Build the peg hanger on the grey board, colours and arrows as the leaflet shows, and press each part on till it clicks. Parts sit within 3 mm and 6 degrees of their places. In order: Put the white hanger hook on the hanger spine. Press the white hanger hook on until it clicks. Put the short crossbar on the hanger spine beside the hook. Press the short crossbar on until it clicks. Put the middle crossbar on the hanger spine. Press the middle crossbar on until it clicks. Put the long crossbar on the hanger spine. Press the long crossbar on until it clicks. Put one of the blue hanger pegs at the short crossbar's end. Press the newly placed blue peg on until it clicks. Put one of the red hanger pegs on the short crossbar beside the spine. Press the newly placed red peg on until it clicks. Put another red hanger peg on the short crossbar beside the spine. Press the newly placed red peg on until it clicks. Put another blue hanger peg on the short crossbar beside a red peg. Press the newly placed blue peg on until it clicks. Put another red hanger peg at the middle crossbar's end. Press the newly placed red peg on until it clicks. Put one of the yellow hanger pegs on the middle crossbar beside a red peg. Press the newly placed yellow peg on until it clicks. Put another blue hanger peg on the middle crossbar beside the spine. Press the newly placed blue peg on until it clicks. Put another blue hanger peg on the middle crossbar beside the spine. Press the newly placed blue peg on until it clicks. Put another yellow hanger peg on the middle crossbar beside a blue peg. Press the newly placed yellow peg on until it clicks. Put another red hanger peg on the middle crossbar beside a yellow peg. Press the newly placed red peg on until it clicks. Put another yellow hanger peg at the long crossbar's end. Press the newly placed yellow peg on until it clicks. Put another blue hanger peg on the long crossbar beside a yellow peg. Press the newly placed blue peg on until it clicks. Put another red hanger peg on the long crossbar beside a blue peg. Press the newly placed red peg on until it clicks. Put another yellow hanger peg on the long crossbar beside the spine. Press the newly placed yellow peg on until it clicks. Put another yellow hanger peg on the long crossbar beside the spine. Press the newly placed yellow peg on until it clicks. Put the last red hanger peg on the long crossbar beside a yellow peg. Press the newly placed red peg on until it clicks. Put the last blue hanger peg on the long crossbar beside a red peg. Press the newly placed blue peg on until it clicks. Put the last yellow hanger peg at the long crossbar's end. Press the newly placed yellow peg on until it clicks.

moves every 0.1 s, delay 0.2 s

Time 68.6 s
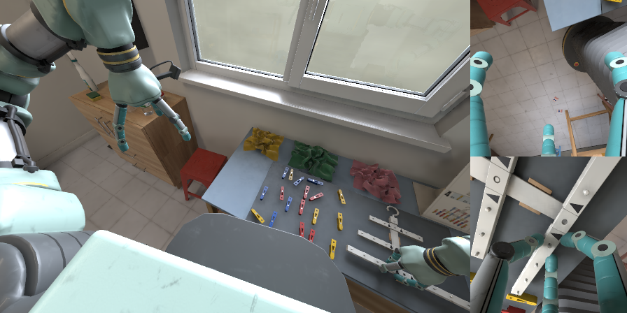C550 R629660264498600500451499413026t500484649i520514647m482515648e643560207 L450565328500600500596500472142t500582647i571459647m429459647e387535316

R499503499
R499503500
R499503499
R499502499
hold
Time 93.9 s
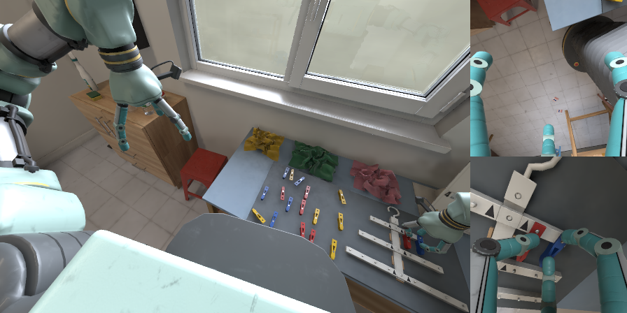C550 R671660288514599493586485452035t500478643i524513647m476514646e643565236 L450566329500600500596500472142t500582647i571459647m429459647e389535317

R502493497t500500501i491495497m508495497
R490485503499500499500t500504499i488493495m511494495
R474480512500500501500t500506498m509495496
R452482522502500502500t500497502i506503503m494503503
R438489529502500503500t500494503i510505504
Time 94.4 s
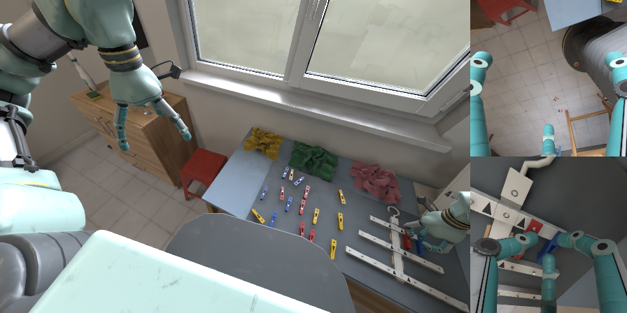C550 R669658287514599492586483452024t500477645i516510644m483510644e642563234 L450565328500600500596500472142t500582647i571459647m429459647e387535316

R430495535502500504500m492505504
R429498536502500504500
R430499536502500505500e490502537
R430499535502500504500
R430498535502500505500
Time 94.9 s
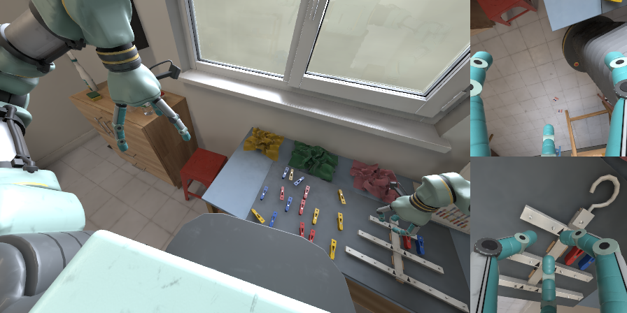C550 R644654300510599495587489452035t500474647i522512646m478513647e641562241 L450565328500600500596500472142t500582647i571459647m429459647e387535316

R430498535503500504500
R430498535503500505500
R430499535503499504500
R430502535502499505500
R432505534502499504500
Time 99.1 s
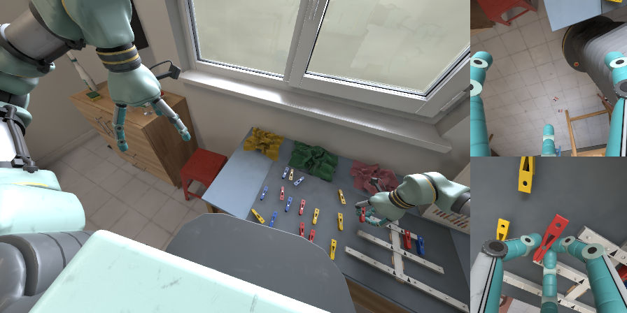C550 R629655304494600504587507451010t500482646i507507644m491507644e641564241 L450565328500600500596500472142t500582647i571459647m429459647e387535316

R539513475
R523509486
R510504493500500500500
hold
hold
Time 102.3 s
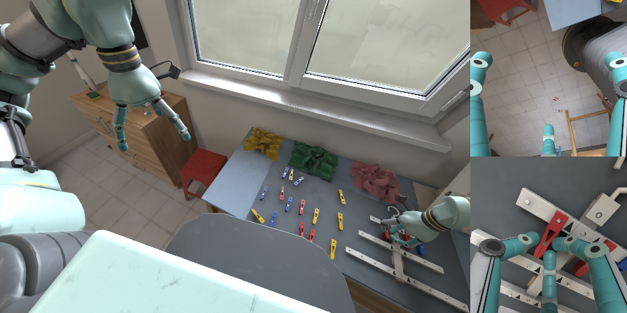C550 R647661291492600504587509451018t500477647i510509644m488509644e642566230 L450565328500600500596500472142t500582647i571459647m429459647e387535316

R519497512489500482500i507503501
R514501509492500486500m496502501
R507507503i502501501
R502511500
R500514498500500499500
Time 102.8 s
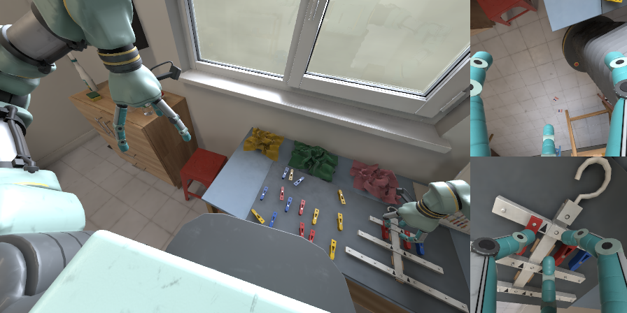C550 R655658295514599492586484452039t500472647i523514646m477513646e641563238 L450566328500600500596500472142t500582647i571459647m429459647e387535316

R501516498
R502515497
Rt500495503
Rt500492505
Rt500491505
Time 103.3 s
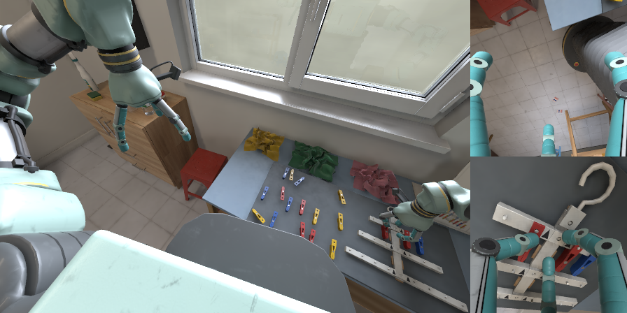C550 R655660297514599493586484452035t500478643i524514647m476514646e642565241 L450566329501600500596499472142t500582647i571459647m429459647e388535317

Rt500489506
R505510495t500493505i499499500m501499501
R505502495t500496502i495497498m504498499
R503493496t500501501i491494497m508495497
R490485499499500499500t500505499i488493495m511494495
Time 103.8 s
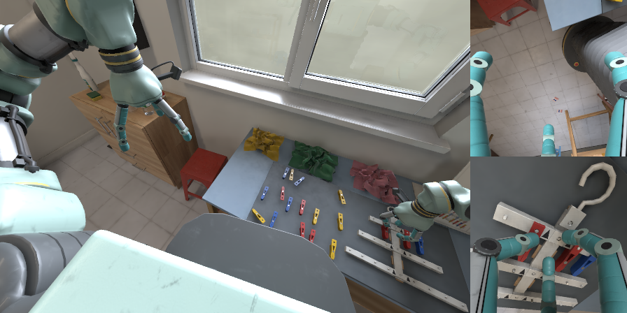C550 R655660297513599493586485452035t500478644i523514647m476514647e642565241 L450566329500600500596500472142t500582647i571459647m429459647e388535317

R471480505500500500500
R448482510501500502500t500496502i506504503m495503503
R433489514502500503500i510505504
R424496517502500504500
R423499519502499504500i504502501
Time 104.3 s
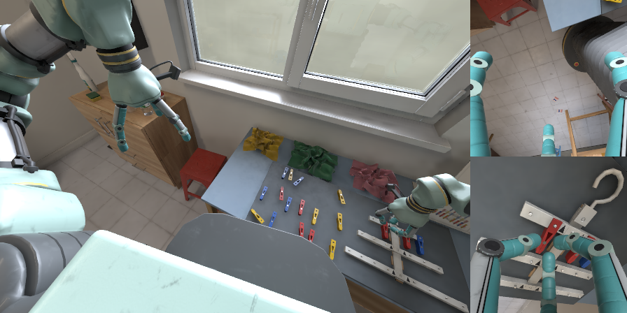C550 R643655298513599493586485452023t500478645i516510645m483510644e641562240 L450565328500600500596500472142t500582647i571459647m429459647e386535316

R423499518502499505500
R424499517502499505500
R424499516502500505500e483509539
R424499517503500504500
R424499517503500504500
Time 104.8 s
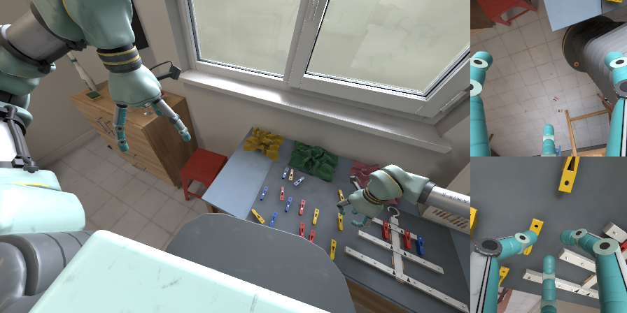C550 R609654306507600496588492452035t500474647i522513646m478513647e637565251 L450566328500600500596500472142t500582647i571459647m429459647e387535316

R423499518503500505500
R424501517502500505500
R426504516502499505500
R436509514502499504500
R450513511
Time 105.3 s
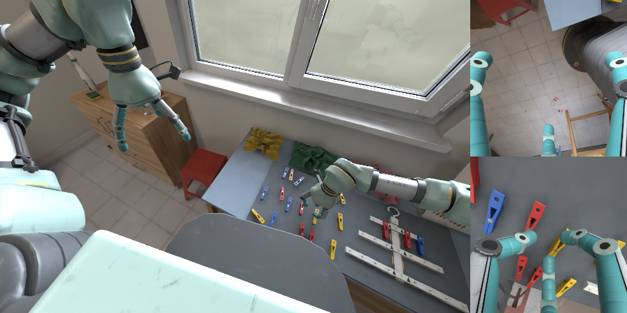C550 R575655315500600500588500452035t500474647i522513647m478513647e627571270 L450566328500600500596500472142t500582647i571459647m429459647e387535316

R471510506501500502500
R487505502
hold
hold
hold
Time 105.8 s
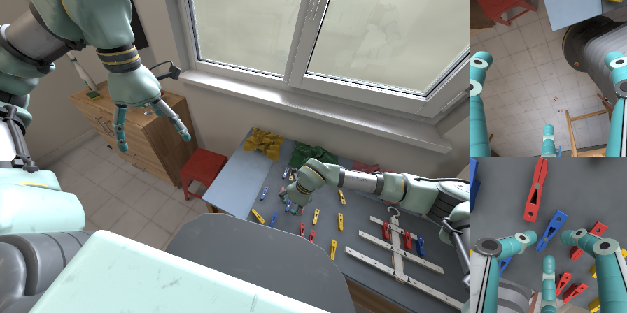C550 R558659319497600501588503453035t500474647i522513647m478513647e616578281 L450566328500600500596500472142t500582647i571459647m429459647e387535316

hold
hold
R502499498
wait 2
R501499499
hold
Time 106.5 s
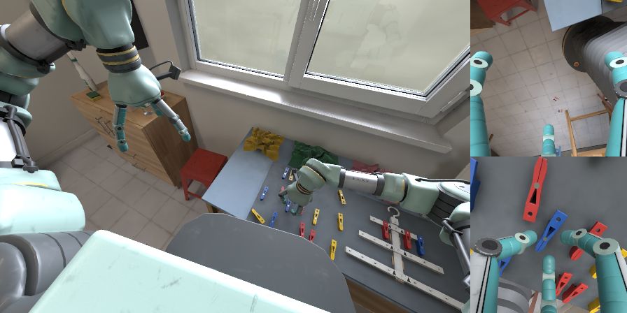C550 R559659318497600501588503453035t500474647i522513647m478513647e616578280 L450566328500600500596500472142t500582647i571459647m429459647e387535316

hold
R501506499t500506500i496498500m505497500
R501512499
R500514499t500506500i496498500m505497500
R500510499t500505500i496497500m505497500
R500505499t500504500i496498500
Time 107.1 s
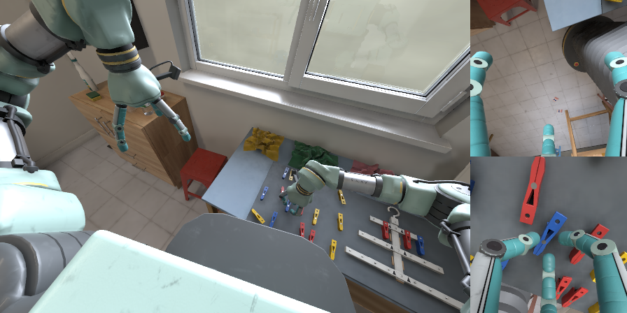C550 R559662319497600501588503453026t500479647i519511647m482511647e616579280 L450566328500600500596500472142t500582647i571459647m429459647e387535316

Rt500501499i499499499m502499499
Rt500504498i496497498m505497497
Rt500507496i493495496m508494495
R500497499t500509496i491494495m509493495
R500494499t500509496m507494496
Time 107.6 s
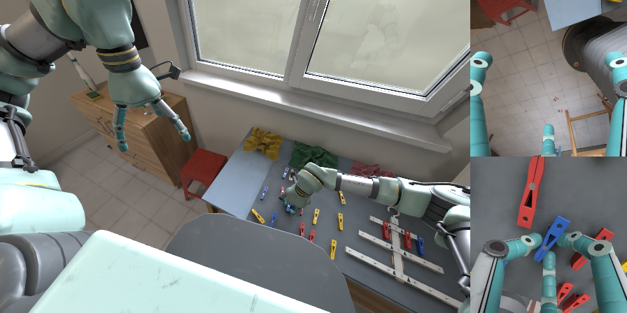C550 R559664319497600501588503453019t500482647i516510646m486509646e615581280 L450566328500600500596500472142t500582647i571459647m429459647e387535316

R500488499t500510496i497495498m503494498
R503483498i499495499
R515479495i501494500m501493499
R530478491
R550484486500501501500
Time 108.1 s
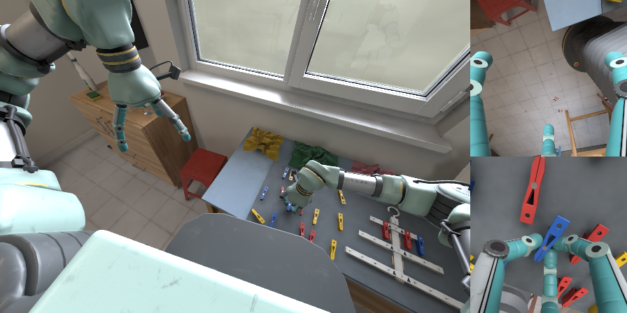C550 R559660318497600502588504453012t500483646i510509644m491508644e616579280 L450566328500600500596500472142t500582647i571459647m429459647e387535316

R564492482501501501500m500492498
R573498479t500509496i495496497m505495496
R575499479501500501500
R575499480501500501500
R574499479501501502500
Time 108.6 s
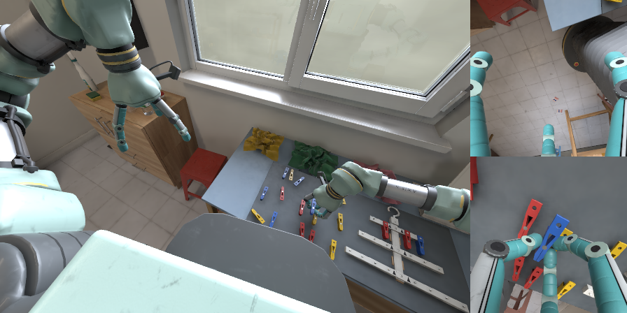C550 R583655312496600502588505452012t500482647i510508644m492508644e629572265 L450566328500600500596500472142t500582647i571459647m429459647e387535316

R573499479
R574499479
R574502480501500501500
R572505480
R562510482
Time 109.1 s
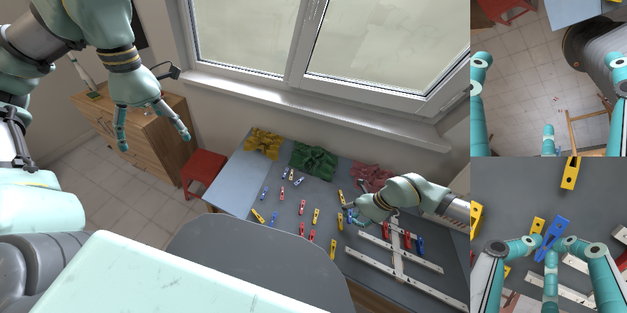C550 R617656303494600503587507451010t500482646i508508643m493508643e640567242 L450566328500600500596500472142t500582647i571459647m429459647e387535316

R548513486
R528510492
R512505496i499495498m502494498
hold
R499498499500501500500
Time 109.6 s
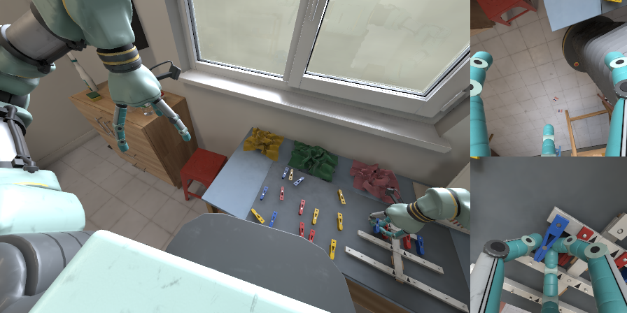C550 R639660297492600504587509452010t500482646i508508643m493508643e641567233 L450566328500600500596500472142t500582647i571459647m429459647e386535316

R499498499
hold
hold
R498503500
R497507500
R497509500
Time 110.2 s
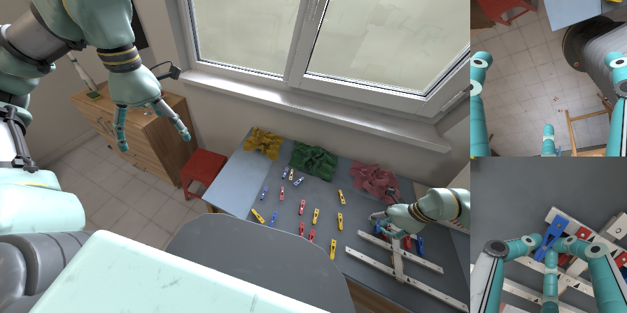C550 R639660297492600504587509451010t500482646i509508643m493508643e642567233 L450566328500600500596500472142t500582647i571459647m429459647e387535316

R499507500
hold
hold
hold
hold
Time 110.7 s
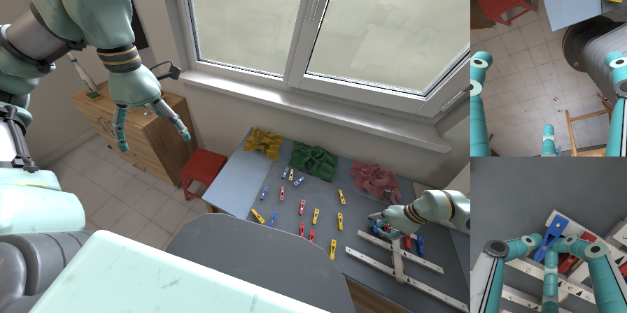C550 R639664297492600504587509451010t500482647i509508643m493508643e641568234 L450566328500600500596500472142t500582647i571459647m429459647e387535316

R499499499500501500500
Rt500505498i499498499m501497499
R499500498t500501500i499500500m501500500
R499499498t500498500i501501500m499501500
R498497496t500497500i503501500m497501500
R498490496t500496499i504502500m496502500
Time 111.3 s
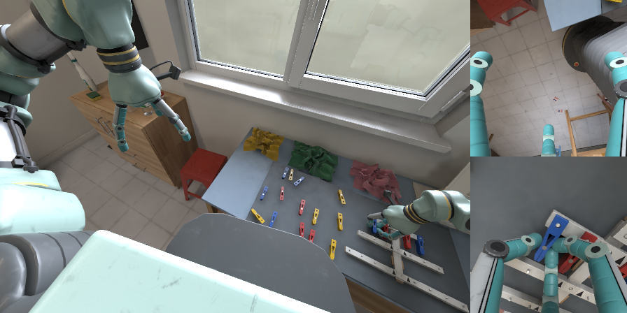C550 R639664297492600504586509450012t500482647i509509643m493509644e641568234 L450566328500600500596500472142t500582647i571459647m429459647e387535316

R499479498500500499500t500493499i509504501m489504501
R506477503497500494500t500493500i510504502m487504502
R516483508491499485500i510503503m488503503e497490526
R521494511489500481500i507502502
R518499510490500483500m496501501
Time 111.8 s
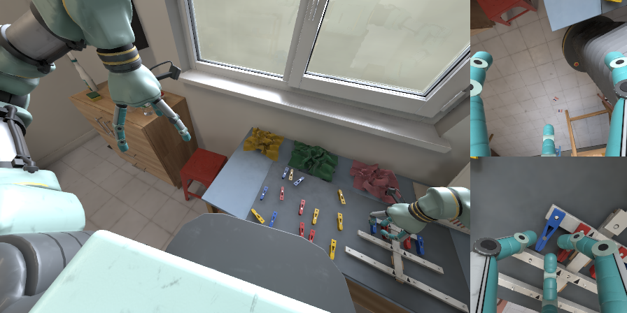C550 R640658297496600502587505450031t500473646i518513644m482512645e642566233 L450565328500600500596500472142t500582647i571459647m429459647e387535316

R511504506494500489500i503501501
R504509501
R501513499
R500515497m499500500
R501516497
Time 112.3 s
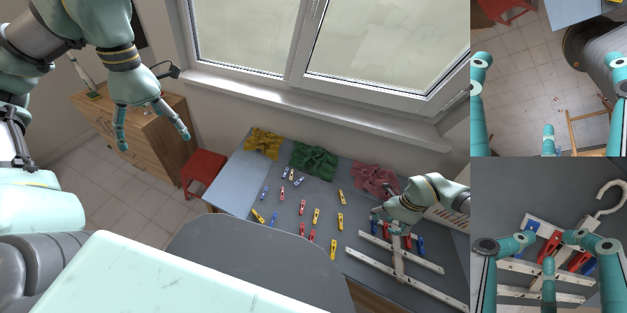C550 R646659300515599491586483451038t500474646i524514646m477514646e640565244 L450565328500600500596500472142t500582647i571459647m429459647e387535316

Rt500495502
Rt500493504
R505512495t500490505
Rt500489506
Rt500487507
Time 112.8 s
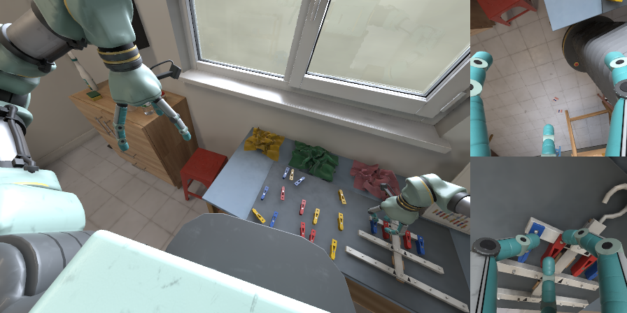C550 R647660301514599493586484451035t500479643i524514647m476514646e641566245 L450565329500600500596500472142t500582647i571459647m429459647e388535317

R505506495t500492504i498498499m502499499
R505498495t500497502i493496498m506496498
R497490494t500502500i489493496m510494496
R484482492500500500500t500505499i490494496m510494496
R463480490501500502500t500506498i493496497m508496497
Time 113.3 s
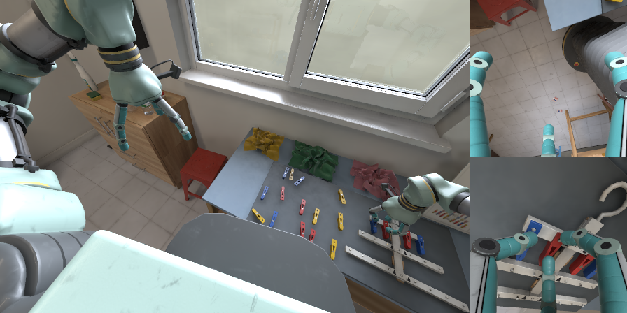C550 R647659300514599492586484451032t500475645i521512645m479512645e640566244 L450565329500600500596500472142t500582647i571459647m429459647e388535317

R447485487502500503500t500496502i507504503m493504503
R435493485502499504500
R432498485503499505500m491505504
R432499485503499505500
R433499486503500505500
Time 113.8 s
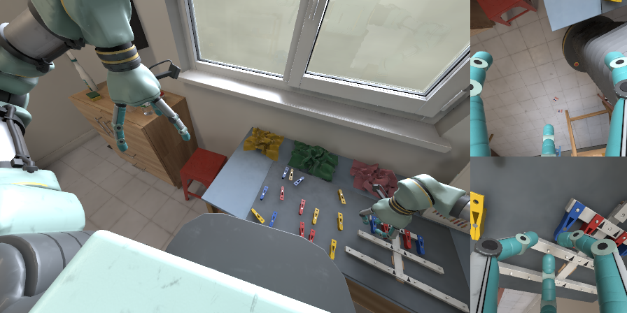C550 R627654296511599494587488451031t500475646i520511646m480512645e641563240 L450565328500600500596500472142t500582647i571459647m429459647e387535316

R433499485502499506500
R432499485502499506500
R432500484502499506500
R432503485503499505500e488517527
R438507486503499505500
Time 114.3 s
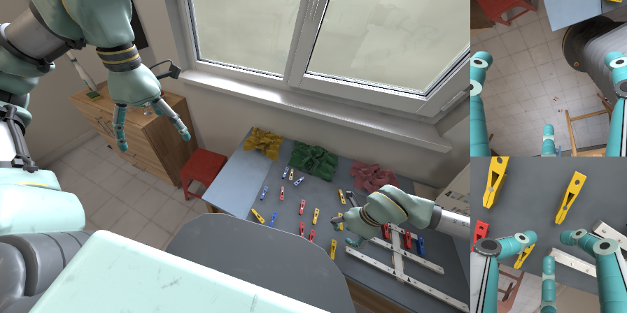C550 R597654290503600498588496452035t500474646i522512646m478513646e640567243 L450565328500600500596500472142t500582647i571459647m429459647e387535316

R448512488502499504500
R465512491501500503500
R482508495
R494502498
hold
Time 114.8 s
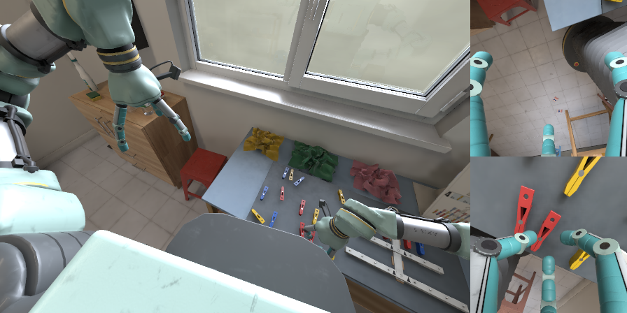C550 R573659285498600502588503453035t500474646i522512646m477513647e634576253 L450566328500600500596500472142t500582647i571459647m429459647e387535316

hold
hold
R500505499t500508500i496498500m507496500
R501512499t500510500m509495500
R500514499t500505500m504498500
R500511500t500504500i496498500m504498500
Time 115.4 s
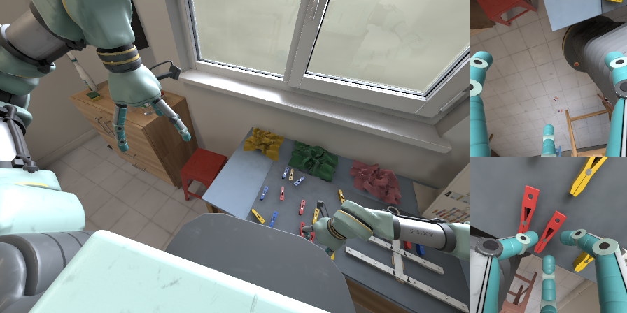C550 R573660285497600502588503453029t500478647i520512646m480511647e634577254 L450566328500600500596500472142t500582647i571459647m429459647e387535316

Rt500499500i496498500m501500500
R500502499i496497500m500499500
Rt500503499i499498499m503498498
Rt500507498i495496497m507495497
R500497499t500510496i492494495m511493495
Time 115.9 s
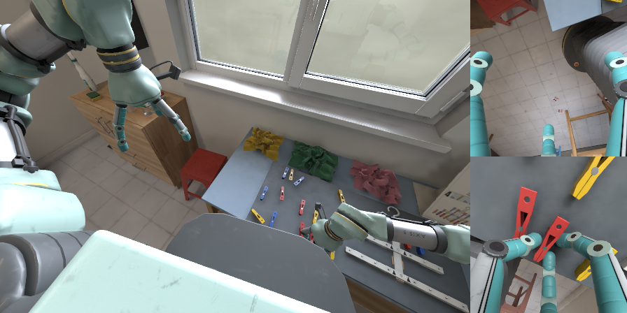C550 R573664285497600502588503453021t500481647i515510647m484509647e633580254 L450566328500600500596500472142t500582647i571459647m429459647e387535316

R500494499i491494495
R500488499t500510495
R503483498t500511495i497495498m502494497
R515479495t500510496i500495500m500493499
R531479491i501494500
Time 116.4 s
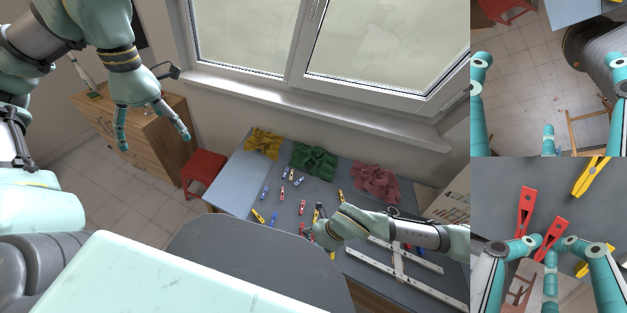C550 R573662285497600502588503453011t500483646i509509643m493508644e633579254 L450566328500600500596500472142t500582647i571459647m429459647e387535316

R552485484500501501500
R566492480i501493499m500492498
R576498476501501501500
R577499476501500501500
R578499476501500501500i502495500m498493499
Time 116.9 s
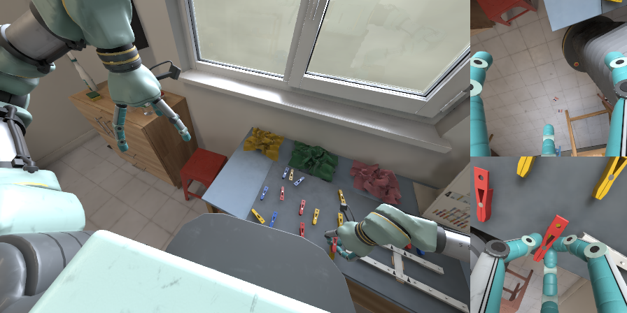C550 R592655279496600502588504452011t500482647i509508644m492507644e641570238 L450566328500600500596500472142t500582647i571459647m429459647e387535316

R577499477t500511495i503495500m497493499
R577499477501501501500
R577499477
R578499477i503494499m498492499
R577499477t500512494
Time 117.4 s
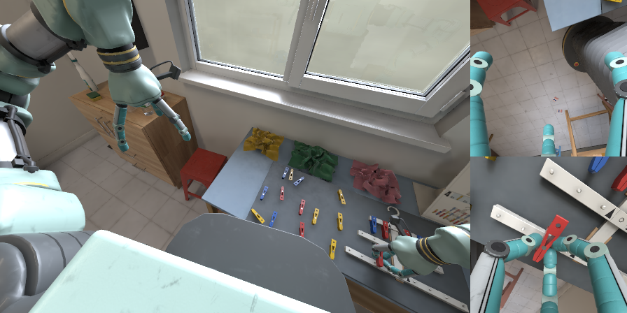C550 R626655269494600503587507452012t500482647i510508644m491507644e643560211 L450566328500600500596500472142t500582647i571459647m429459647e387535316

R577501477501500500500
R575505477
R565510480501500500500
R550512485
R529509490
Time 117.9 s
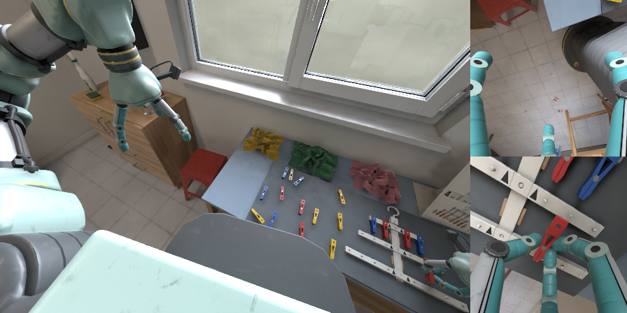C550 R661657259493600504587508451012t500482647i510508644m491507644e642557203 L450565328500600500596500472142t500582647i571459647m429459647e387535316

R513504495
hold
hold
hold
R499498500500500500500
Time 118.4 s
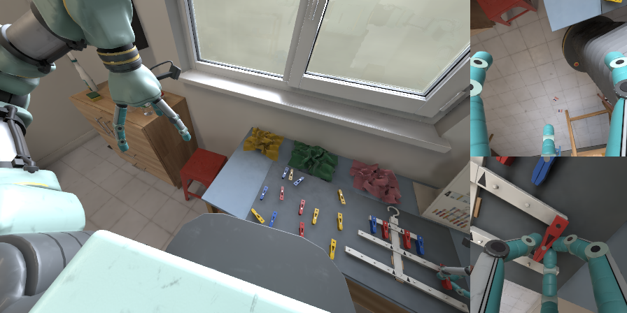C550 R671660256493600504587508451012t500482647i510508644m491507644e642560207 L450565328500600500596500472142t500582647i571459647m429459647e386535316

hold
R499499500
R498500498500499501500
R497502498
R498504499
R498506500
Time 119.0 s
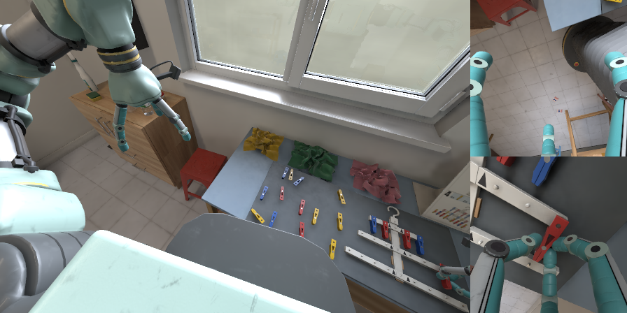C550 R671661256492600504587509451012t500482647i510508644m491507644e642560207 L450565328500600500596500472142t500582647i571459647m429459647e387535316

R499507500
R499505499
hold
hold
hold
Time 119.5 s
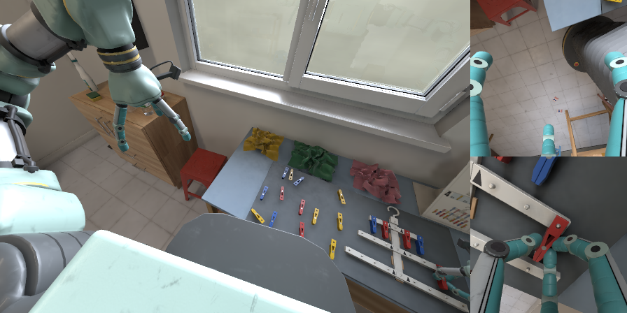C550 R671664256492600504587509452011t500482647i510508644m491507644e642561208 L450565328500600500596500472142t500582647i571459647m429459647e387535316

hold
hold
R498498500
hold
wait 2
R498499499t500509496i501497500m500496499
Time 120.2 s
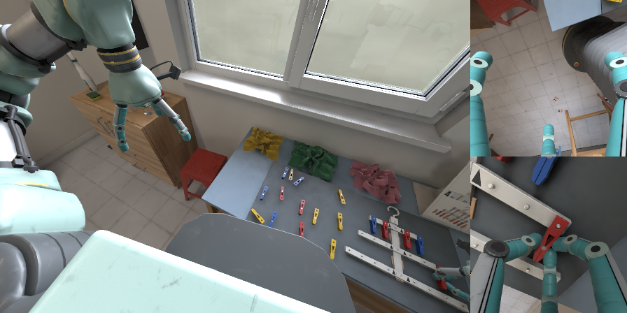C550 R671664256492600504587509452011t500482647i510508644m491507644e642561208 L450565328500600500596500472142t500582647i571459647m429459647e387535316

R498499498t500503499i501498500m500498500
R497498497t500499500i501500500m499500500
R497494496t500498500i502501500m498501500
R498485497499500499500t500497500i504501500m496501500
R501477500498500497500t500496499i504502500m495502500
R511479505494500489500t500492499i511505501m488505501
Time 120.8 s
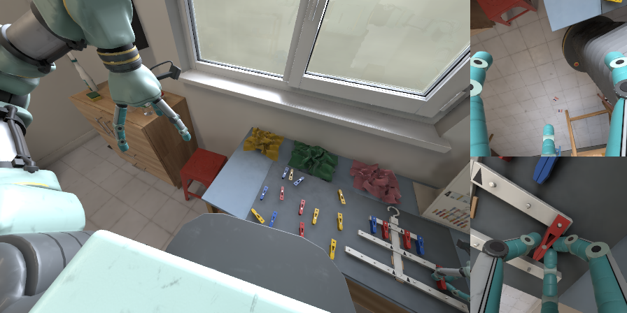C550 R670663255492600504587509452014t500480647i511509644m491508644e642561207 L450565328500600500596500472142t500582647i571459647m429459647e387535316

R519487510491500482500i510504503m489505502
R520497511490500481500t500496500m491504502
R514502509493500486500i504501501m495502501
R507508503i502501500
R502511500499500497500m498500500
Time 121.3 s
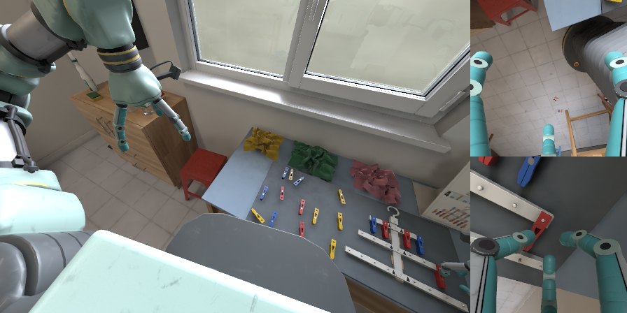C550 R676657257509600495587490452036t500472646i522513646m479513646e643560209 L450565328500600500596500472142t500582647i571459647m429459647e387535317

R500513498
R500515498
Rt500497502
R503513497t500495503
Rt500492504
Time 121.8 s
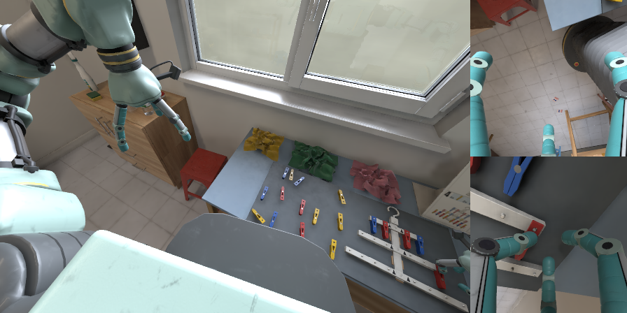C550 R678660259514599493586484452036t500476644i523514646m476514646e644562212 L450566328500600500596500472142t500582647i571459647m429459647e388535317

Rt500491505
R504511496t500489506
R504509496t500493505i499499500m501499500
R504501496t500495503i497498499m504498499
R502492497t500499501i493495497m508495497
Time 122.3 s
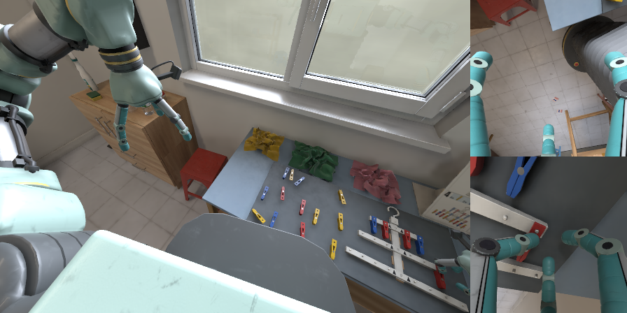C550 R678660259513599493586485452035t500478643i523514646m476514646e645562212 L450566329500600500596500472142t500582647i571459647m429459647e389535317

R491485504499499499500t500504499i489494496m511494496
R475479513500498501500i491495497
R455482525501497502500t500505499i494496498m506497498
R442489531502497503500t500494503i508504504m492505504
R434496537502496504500t500493503
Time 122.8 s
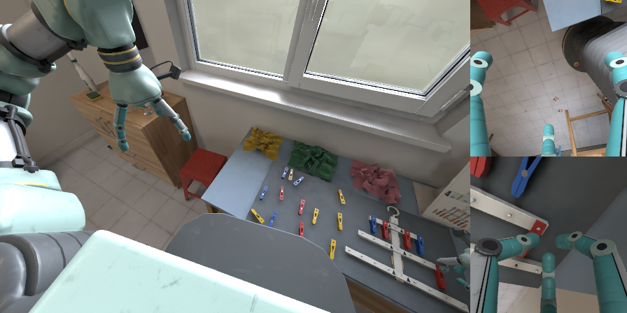C550 R674657261514599492587484453019t500480644i514509643m486508643e642560210 L450565328500600500596500472142t500582647i571459647m429459647e386535316

R434498538502496505500
R435499538503496506500m496502501e501505529
R435499537503497506500e500506531
R435499537503497506500
R434499537502496505500
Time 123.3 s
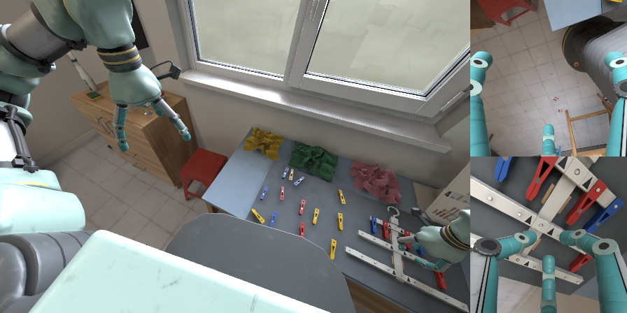C550 R647654276508600496590491458034t500474646i521512647m478513647e643562217 L450566328500600500596500472142t500582647i571459647m429459647e387535316

R434501537502496505500
R436504536502496505500
R445509531502497505500
R456513524501497504500
R474510514
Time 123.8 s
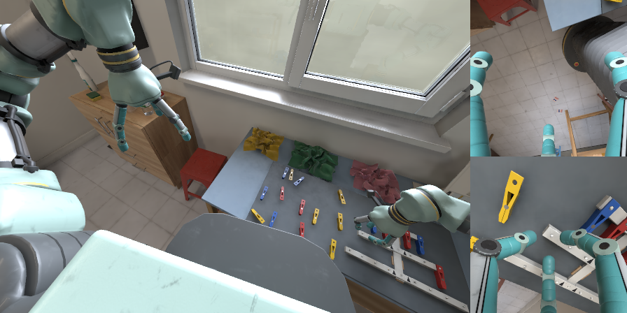C550 R618655294501600500593500463035t500474647i522512647m478513647e642567234 L450565328500600500596500472142t500582647i571459647m429459647e387535316

hold
R498500500
hold
hold
hold
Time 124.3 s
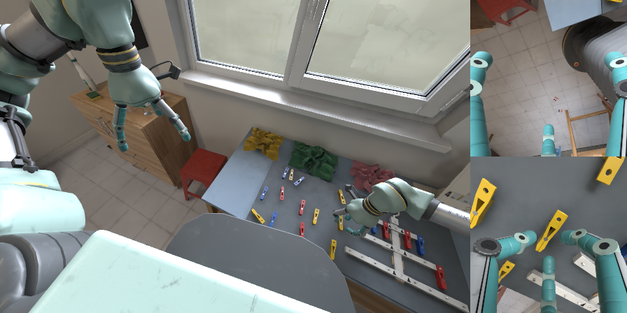C550 R607659300497600501594503465035t500474647i522512647m478513647e639571243 L450565328500600500596500472142t500582647i571459647m429459647e387535316

hold
hold
R501499499
hold
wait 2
R500506499t500504500i496498500m504498500
